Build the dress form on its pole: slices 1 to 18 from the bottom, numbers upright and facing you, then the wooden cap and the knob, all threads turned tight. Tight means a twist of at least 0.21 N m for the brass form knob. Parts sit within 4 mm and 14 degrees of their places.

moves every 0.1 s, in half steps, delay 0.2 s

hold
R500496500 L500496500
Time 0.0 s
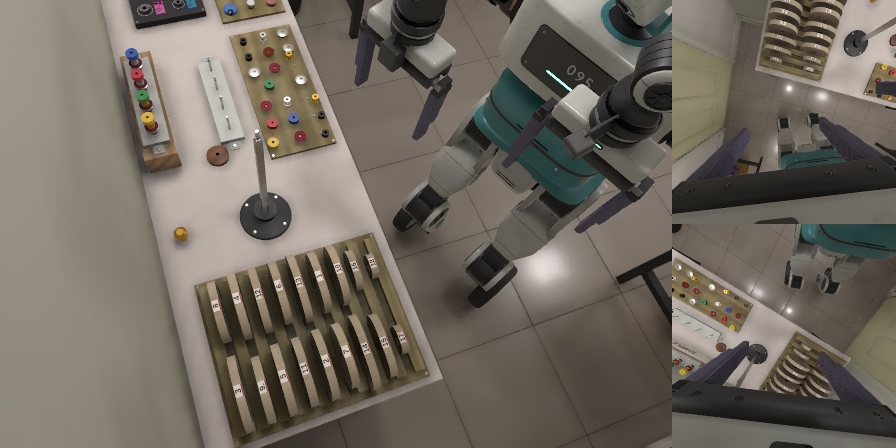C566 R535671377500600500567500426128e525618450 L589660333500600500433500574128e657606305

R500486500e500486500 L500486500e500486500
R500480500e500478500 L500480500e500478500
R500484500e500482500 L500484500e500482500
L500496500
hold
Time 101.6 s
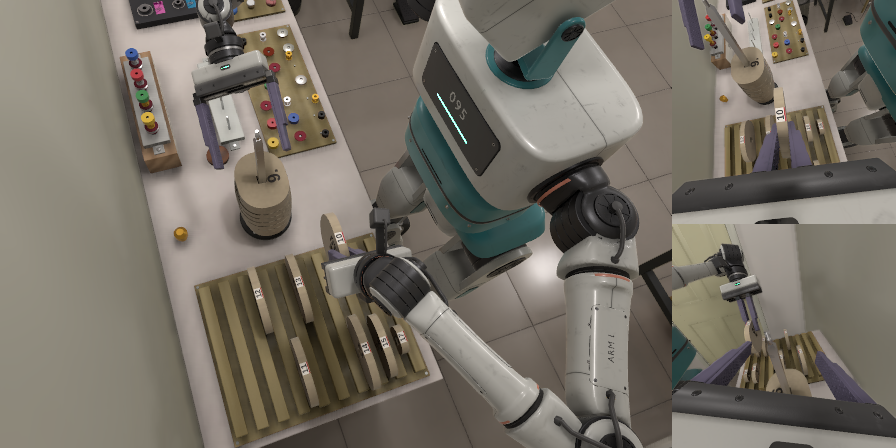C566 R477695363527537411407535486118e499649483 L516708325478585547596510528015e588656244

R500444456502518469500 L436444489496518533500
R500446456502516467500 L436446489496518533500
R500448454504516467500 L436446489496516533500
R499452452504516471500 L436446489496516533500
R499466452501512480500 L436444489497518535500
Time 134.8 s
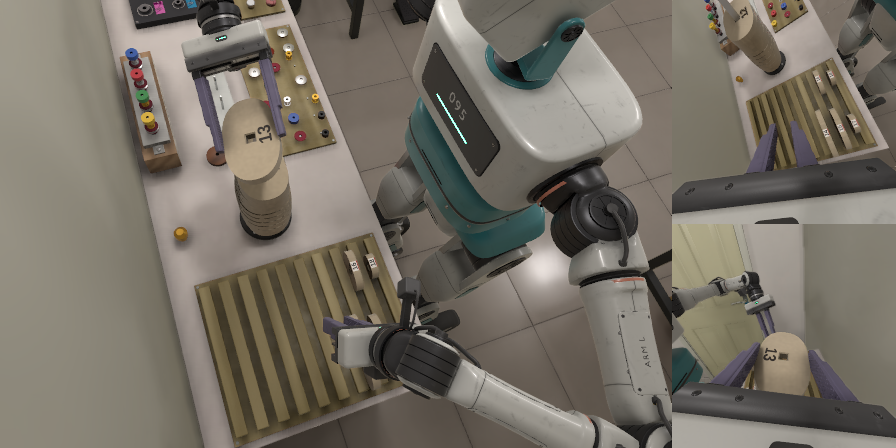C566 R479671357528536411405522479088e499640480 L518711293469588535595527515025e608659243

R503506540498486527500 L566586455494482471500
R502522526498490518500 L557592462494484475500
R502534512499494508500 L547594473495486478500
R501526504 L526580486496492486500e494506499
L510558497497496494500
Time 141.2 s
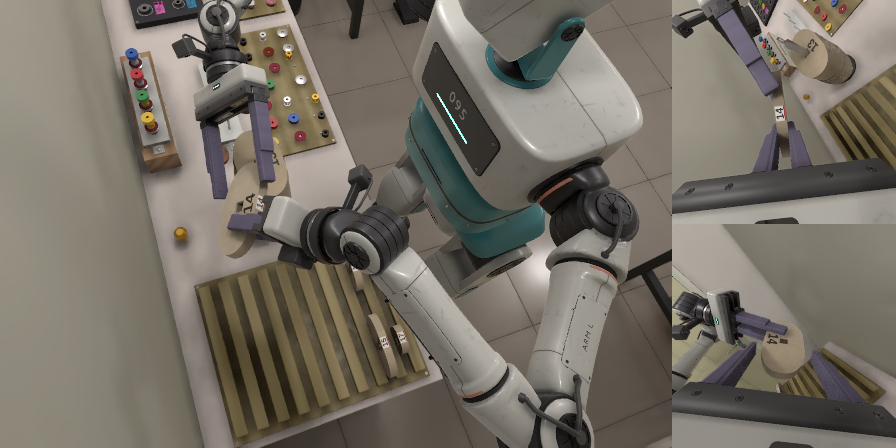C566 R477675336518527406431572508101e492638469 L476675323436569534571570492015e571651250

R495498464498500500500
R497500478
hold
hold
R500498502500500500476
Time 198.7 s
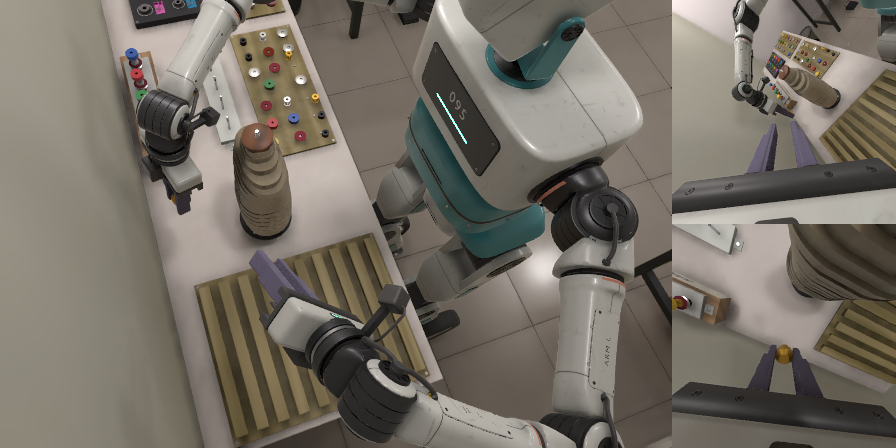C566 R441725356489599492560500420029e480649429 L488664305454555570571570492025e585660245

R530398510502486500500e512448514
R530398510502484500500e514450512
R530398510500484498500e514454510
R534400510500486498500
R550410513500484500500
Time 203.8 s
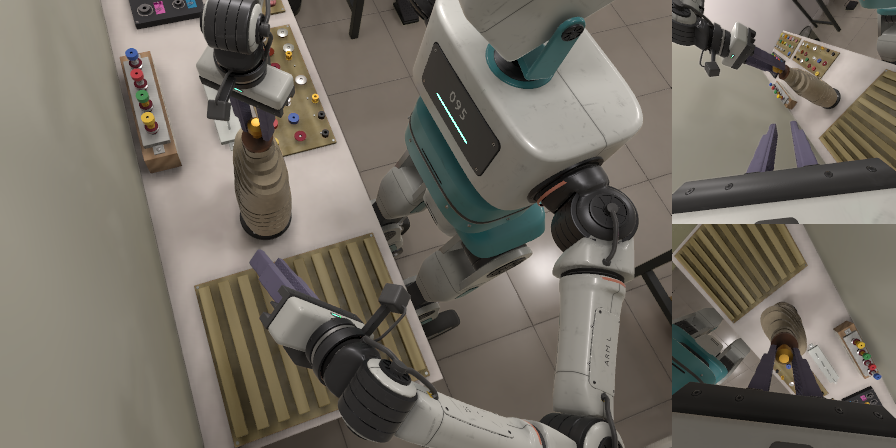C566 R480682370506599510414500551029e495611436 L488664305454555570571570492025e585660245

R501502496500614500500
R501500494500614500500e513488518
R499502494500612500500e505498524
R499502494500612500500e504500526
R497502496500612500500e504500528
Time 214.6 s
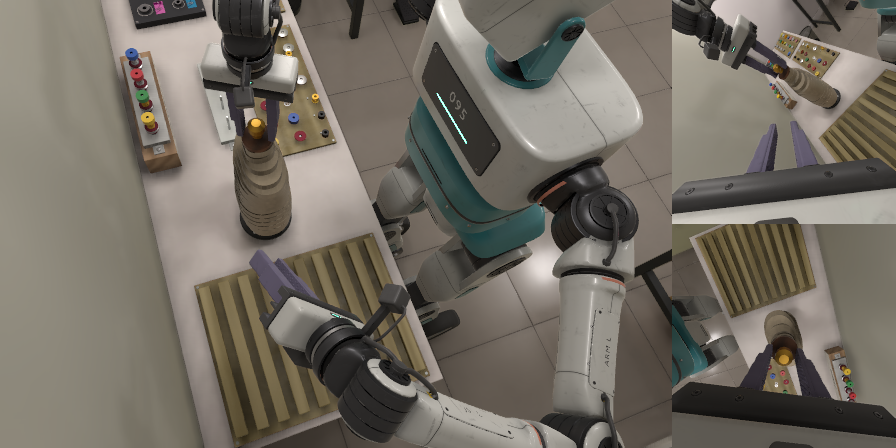C566 R480683369500600500400500504042e489621443 L488664305454555570571570492025e585660245

R500502500500390500500e492518499
R500502500500390500500
R500500500500390500500
R500500500500392500500e494514497
R500500500500396500500
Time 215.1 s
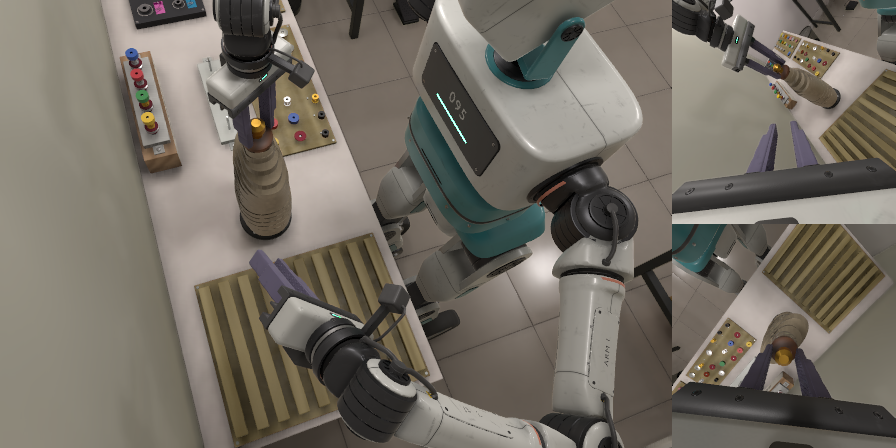C566 R480683369500600500446500416042e487627443 L488664305454555570571570492025e585660245

R500500500502404500500
R500500500500424500500
R500500500500444500483
R500500502500468502500
hold
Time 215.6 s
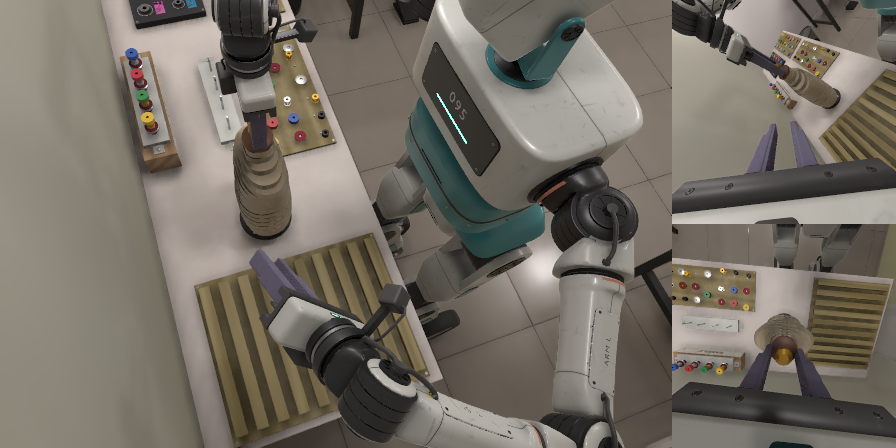C566 R480683369500600500532500405042e485631442 L488664305454555570571570492025e585660245

hold
R500500500500504500500
R500500500500522500500
R500500500500544500494
R500500500500568500500e506484501
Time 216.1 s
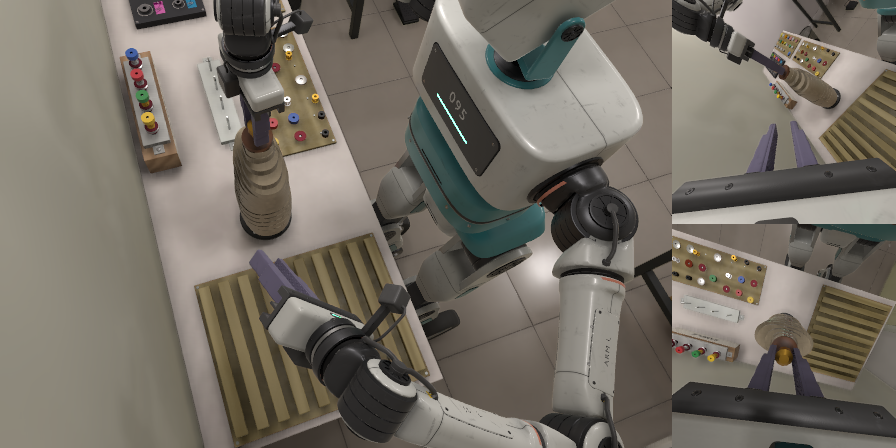C566 R480683369499600500545500411029e484632442 L488664305454555570571570492025e585660245

R500500500500586498500
R500500500500600498500
R500500500500608500500e508480503
R500500500500610500500
R500500500500610500500
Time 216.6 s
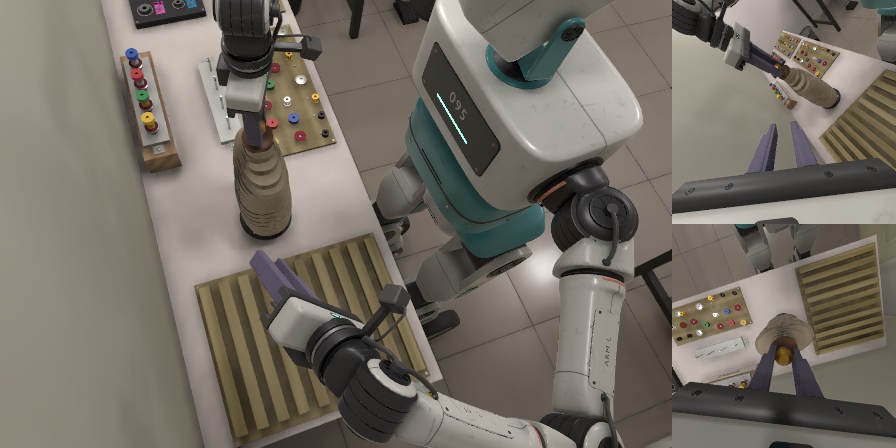C566 R480683369500600500480500402029e486629443 L488664305454555570571570492025e585660245

R500500498500610500500e510478501
R500500498500610500500
R500500498500610500500
R500500498500610500500
R500500498500612500500e514474500
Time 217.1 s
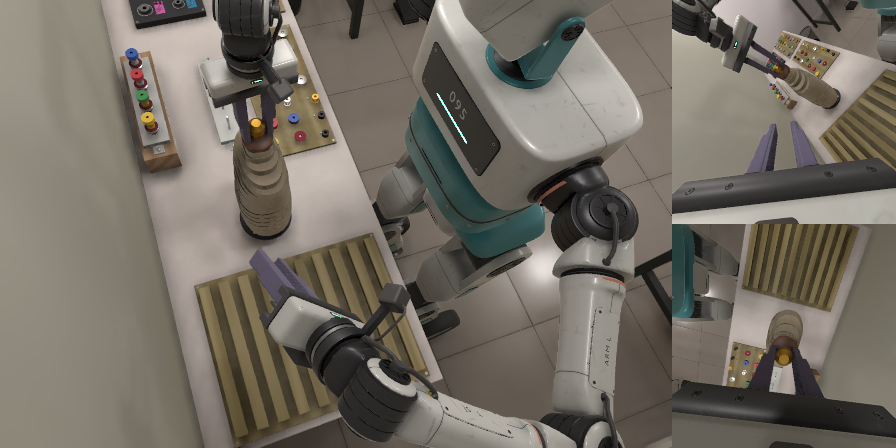C566 R480683369500600500406500467029e488623443 L488664305454555570571570492025e585660245

R500500498500612500500
R500500498500610500500
R500500498500610500500
R500500498500610500500e518472498
R500500498500610500500
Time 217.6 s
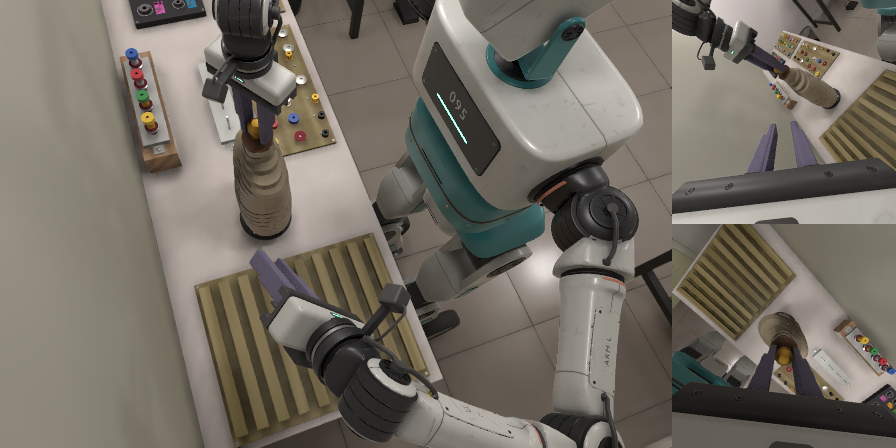C566 R480683369500600500424500565029e491617443 L488664305454555570571570492025e585660245

R500500498500610500500
R500500498500610500500
R500500498500610500500e521470493
R500500498500610500500
R500500500500610500500
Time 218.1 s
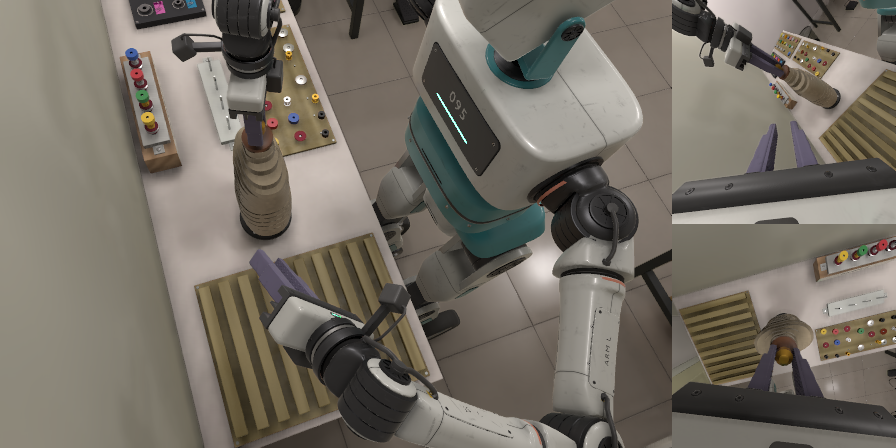C566 R480683369500600500516500599029e496611442 L488664305454555570571570492025e585660245

R500500500500610500500
R500500500500604500500
R500500500500596500500e526472484
R500500500500578500500
R500500500500556500500
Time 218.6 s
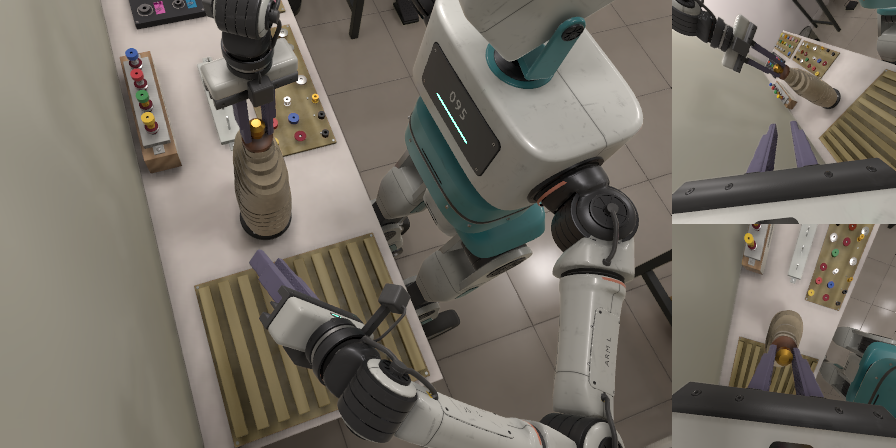C566 R480683369500600500592500538029e502603440 L488664305454555570571570492025e585660245

R500500500500530500500
hold
R500500500500502500500
hold
R500500500500500500513
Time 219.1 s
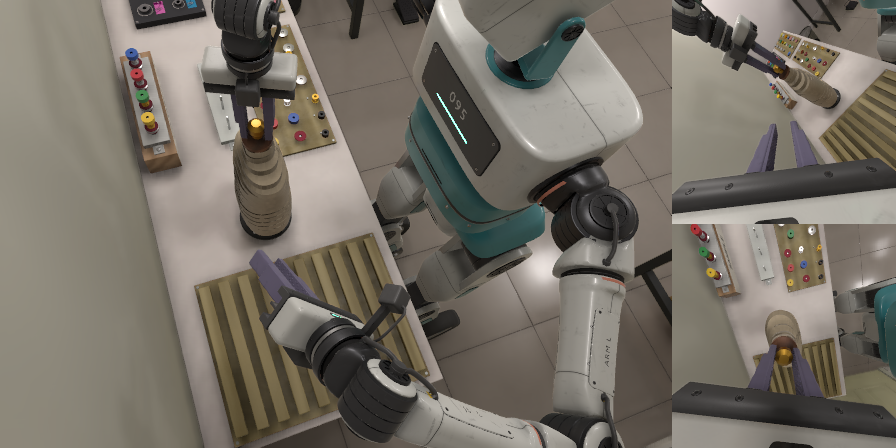C566 R480683369500600500600500495029e506599438 L488664305454555570571570492025e585660245

hold
hold
hold
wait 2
R500500500500496500500
R500500500500476500500
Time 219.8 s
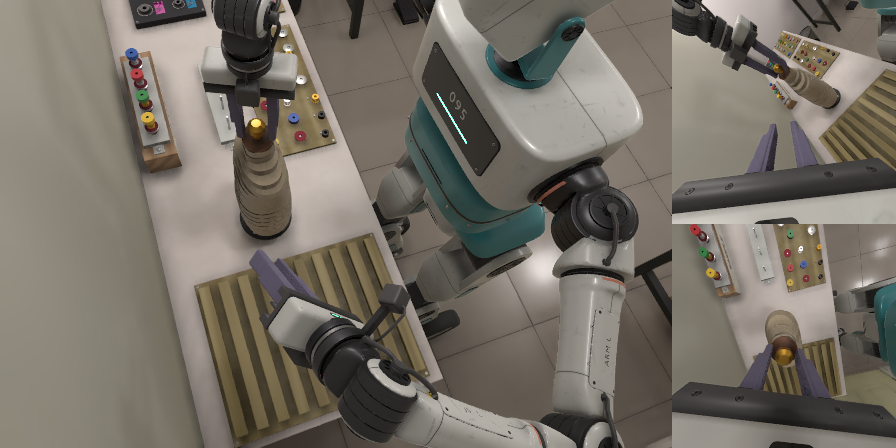C566 R480683369500600500600500495042e506599438 L488664305454555570571570492025e585660245

R500500500500452500500
R500500500500426500500
R500500500500406500500
R500500500500394500500
R500500500500386500500
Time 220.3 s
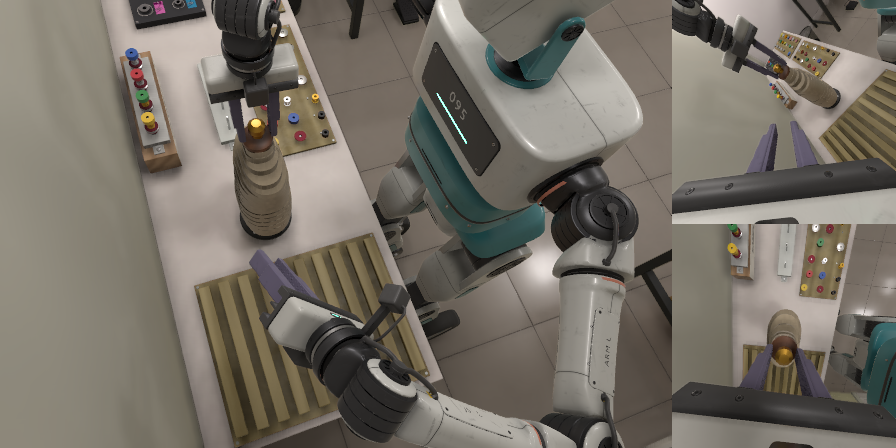C566 R480683369500600500593500537042e503602439 L488664305454555570571570492025e585660245

R498500500500384502500e479526507
R498502500500384502500
R500500500500382500500
R500500500500382500500
R500500500500384500500e484524504
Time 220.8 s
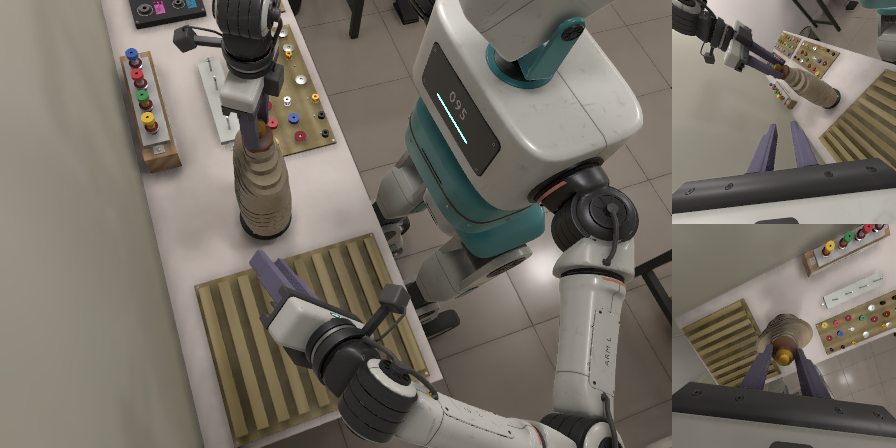C566 R480683369500600500512500599042e496610442 L488664305454555570571570492025e585660245

R502500500500384500500
R500500500500382500500
R500502500500382500500e486522500
R500500500500384500500
R500500500500384500500
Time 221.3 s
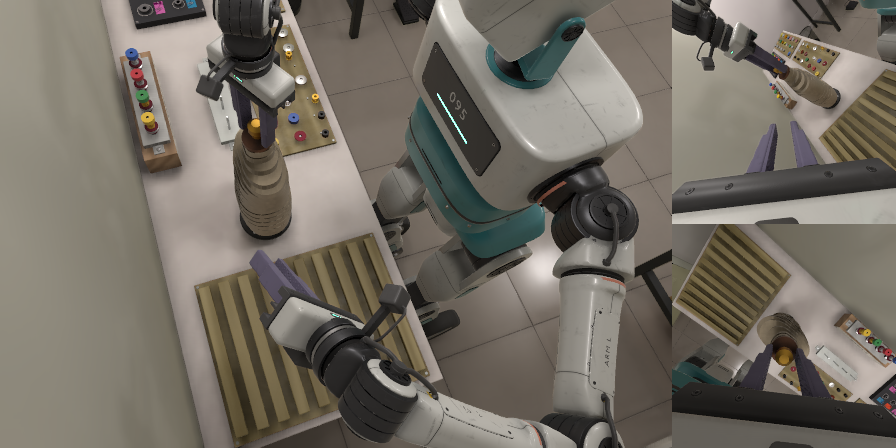C566 R480683369500600500417500556042e491618443 L488664305454555570571570492025e585660245

R500500500500382500500
R500500500500382500500e492518497
R500500500500382500500
R500500500500384500500
R500500500502390500500
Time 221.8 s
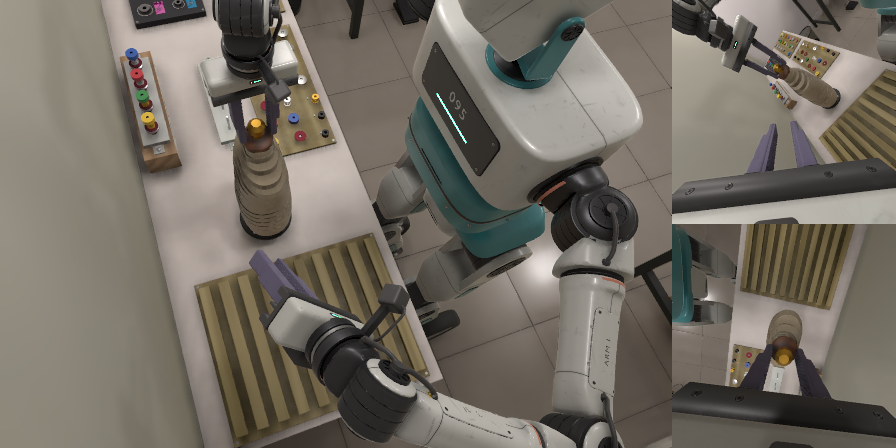C566 R480683369500600500412500452042e488624443 L488664305454555570571570492025e585660245

R500500500500398500500e494514497
R500500500500416500500
R500500500500438500483
R500502500500466500500
R500500500500488500500
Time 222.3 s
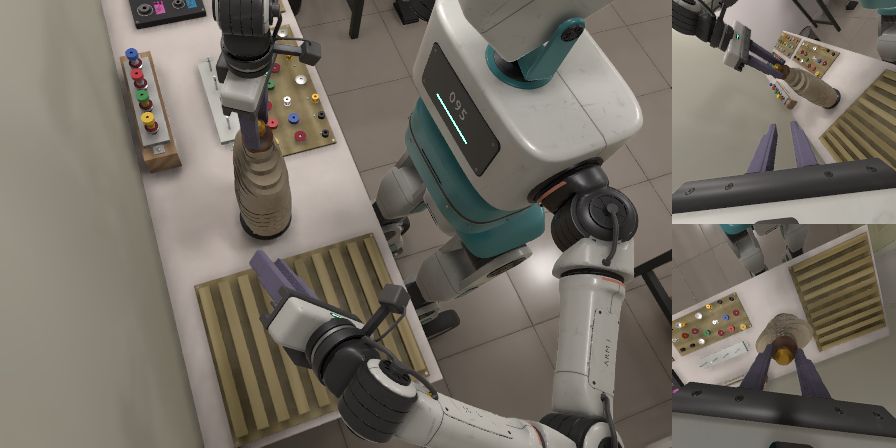C566 R480683369500600500485500401042e486629443 L488664305454555570571570492025e585660245

hold
hold
hold
R500500500500504500500
R500500500500524500494
R500500500500548500500
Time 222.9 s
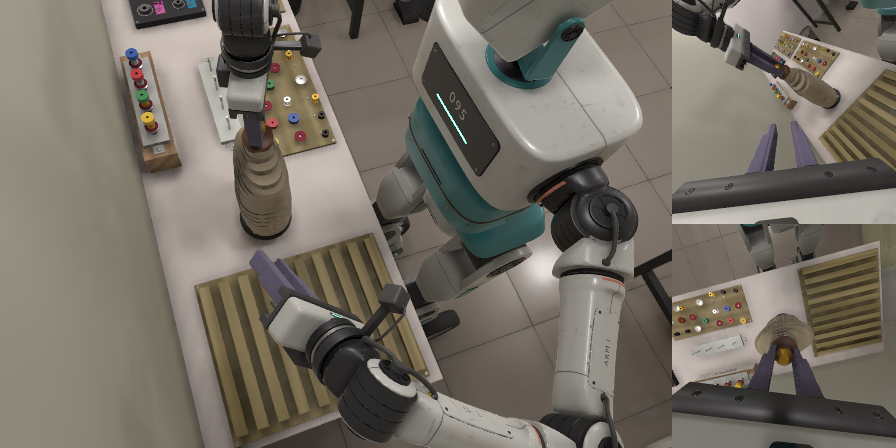C566 R480683369500600500495500400029e485630443 L488664305454555570571570492025e585660245

R500500500500574500500
R500500500500594500500e508480501
R500500500500608500500
R500500498500614500500
R500500498500616500500e512476498
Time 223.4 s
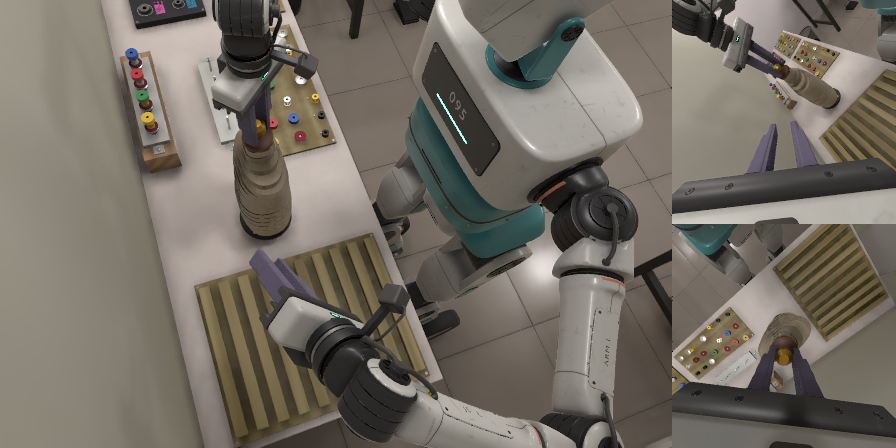C566 R480683369500600500445500416029e486627443 L488664305454555570571570492025e585660245

R500500498500618500500
R500500498500618500500
R500500498500616500500e512474498
R500500498500616500500
R500500498500618500500
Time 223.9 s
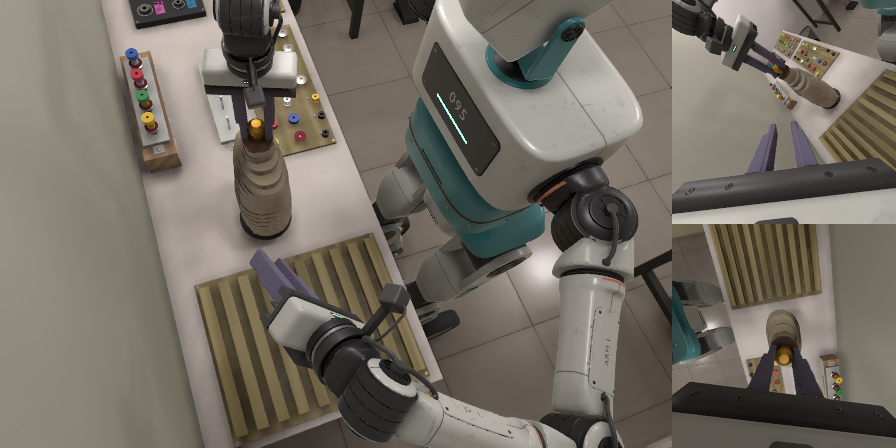C566 R480683369500600500400500509029e489621443 L488664305454555570571570492025e585660245

R500500498500618500500e518474498
R500500498500618500500
R500500498500618500500
R500500498500616500500e518472496
R500500498500616500500
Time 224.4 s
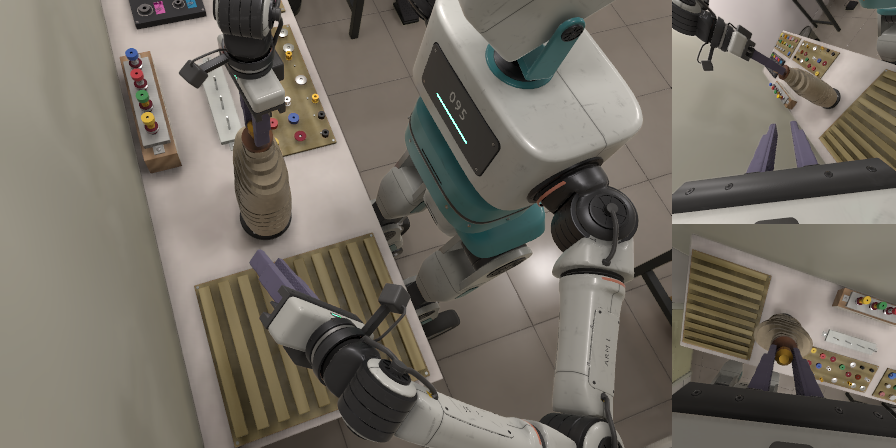C566 R480683369500600500463500593029e493614443 L488664305454555570571570492025e585660245

R500500498500618500500
R500500498500618500500e525470492
R500500500500616500500
R500500500500612500500
R500500500500602500500
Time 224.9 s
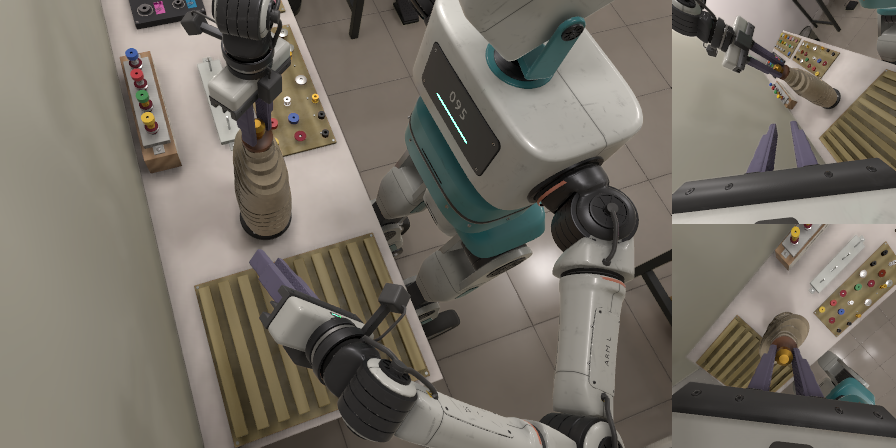C566 R480683369500600500566500575029e499607441 L488664305454555570571570492025e585660245

R500500500500584500500
R500500500500562500500
R500500500500534500500
hold
R500500500500502500500
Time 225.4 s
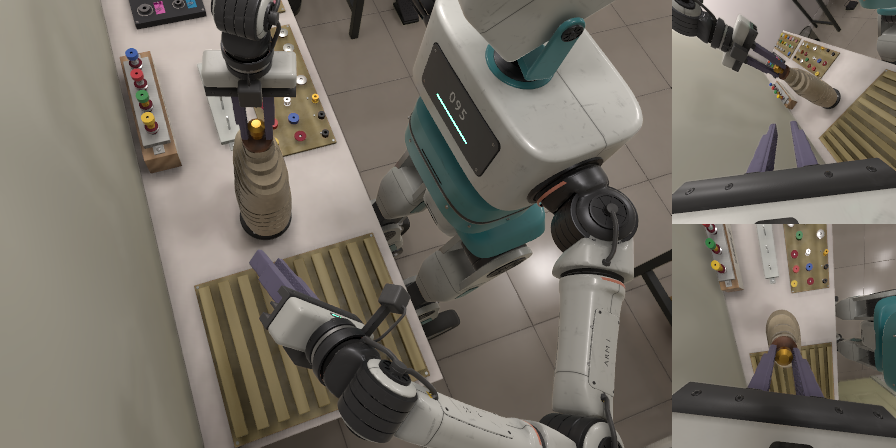C566 R480683369500600500600500500029e504601439 L488664305454555570571570492025e585660245

hold
R500500500500500500513
hold
hold
hold
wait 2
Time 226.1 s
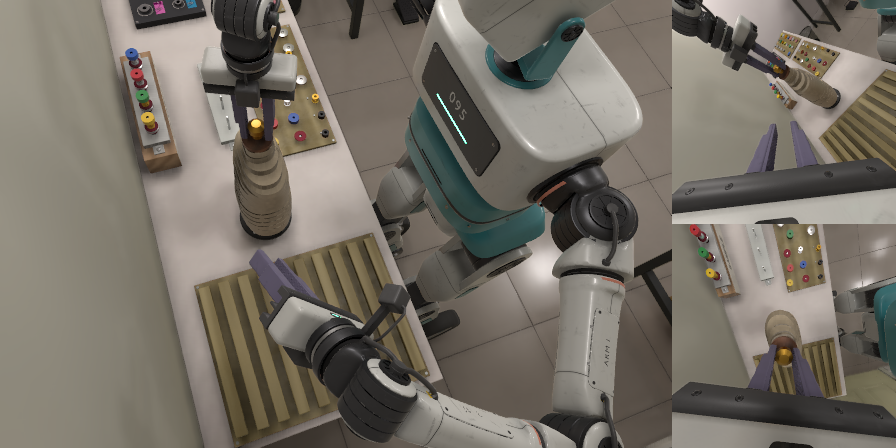C566 R480683369500600500600500494035e505600438 L488664305454555570571570492025e585660245

R500500500500496500500
R500500500500478500500e500500500
R500500500500456500500
R500500500500432500500
R500500500500414500500
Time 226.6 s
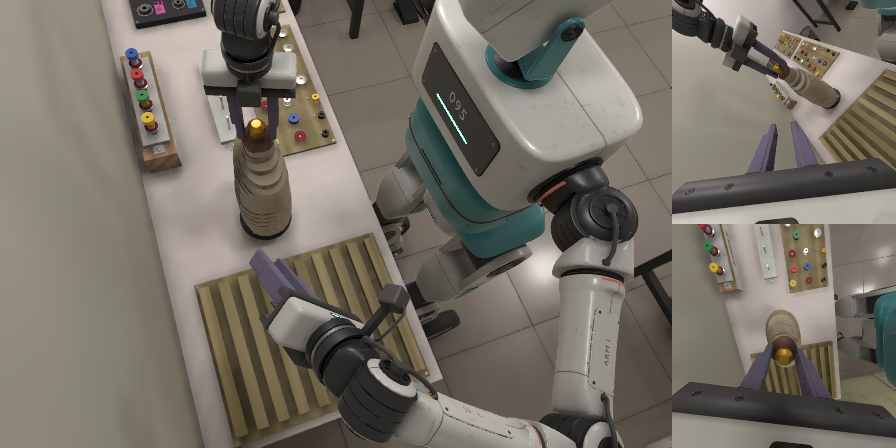C566 R480683369500600500600500506042e504601438 L488664305454555570571570492025e585660245

R500500500500402500500
R500500500500394500500
R500500500500390500500
R500500500500390500500e481524509
R498500500500390500500
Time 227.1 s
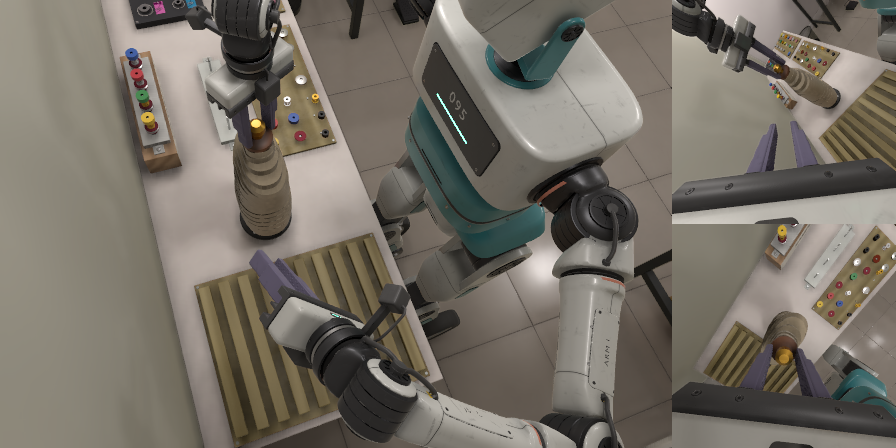C566 R480683369500600500560500580042e499607441 L488664305454555570571570492025e585660245

R500500500500390500500
R500502500500390500500
R500502500500390500500e487522506
R500500500500390500500
R500498500500390500500
